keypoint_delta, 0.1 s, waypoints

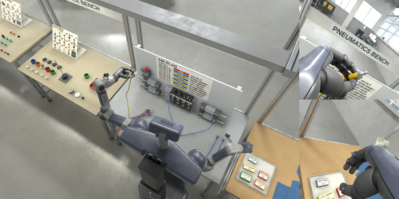R 601 1597 585, 26 96 10, 92 -28 28, 27, tips 15 26 125, 24 68 126, 6 68 125, -10 40 66, -22 39 60. L -178 1165 960, 97 25 -4, -8 14 -99, 8, tips 14 -36 124, 25 -59 126, 5 -58 125, -10 -43 56, -22 -42 50. Base. Camera 2748, -5 84 54, 100 6 0

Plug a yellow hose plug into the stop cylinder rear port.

R501500500499500500499500501t500501499i500500500m500500500r500500499l501500499 L503486497501494509499496494t504477491i496514495m500511494r500501500l500500500 B500500500
